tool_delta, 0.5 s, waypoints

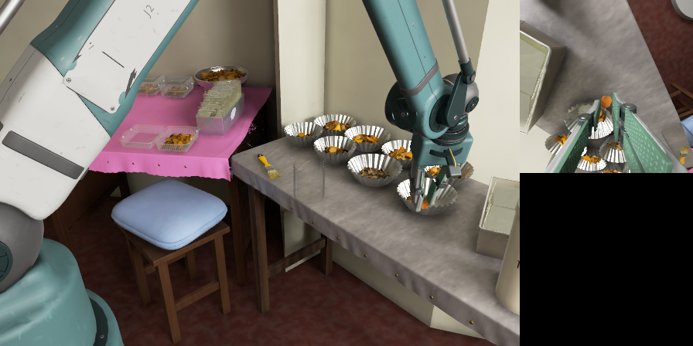R 373 614 964, 0 96 29, -100 1 -1, 25. Camera 1412, -2 48 88, 100 5 0

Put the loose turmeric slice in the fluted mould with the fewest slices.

R437445542501486510499
